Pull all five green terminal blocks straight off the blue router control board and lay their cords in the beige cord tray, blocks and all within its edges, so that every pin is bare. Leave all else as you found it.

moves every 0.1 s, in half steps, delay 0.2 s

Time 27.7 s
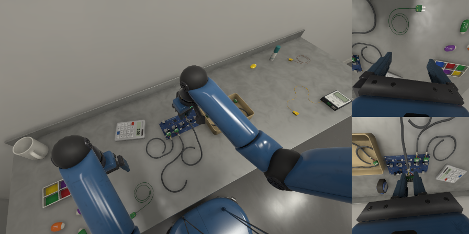C557 R502631334486597518418499443019e563601270 L439640279500600500409500457094e479605214

R523406514525456503500
R535436534521452494500
R544466548517452484500
R553490559514454477500
R555506562511454473500
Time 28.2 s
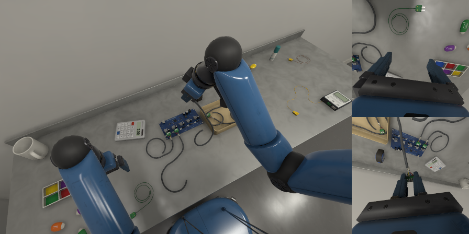C557 R507605336471590531445511417019e565601271 L439640278500600500409500457094e479605214

R558514564511456471500
R560514563511456471500
R552512555509462476500
R539510543508470480500
R521504524506484489500
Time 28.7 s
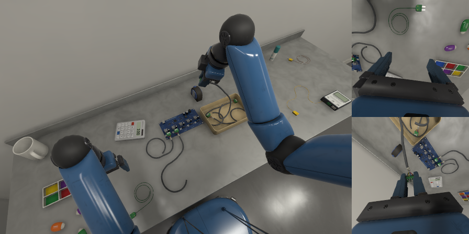C557 R522606354480593530490528405019e566598280 L439640279500600500409500457094e479605214

R507500507501496496500
hold
hold
hold
R500500500
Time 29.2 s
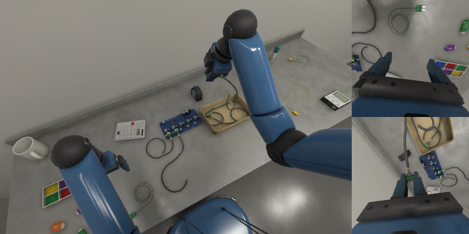C557 R528607360484594530506531405019e567597283 L439640279500600500409500457094e479605214

hold
hold
hold
hold
hold
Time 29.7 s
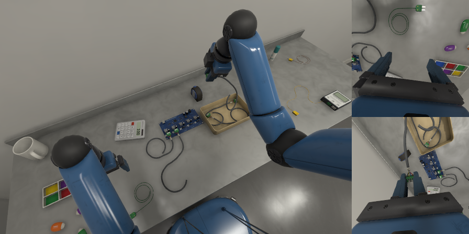C557 R528607360484594530506531405019e567597283 L439640279500600500409500457094e479605214

hold
hold
hold
hold
hold
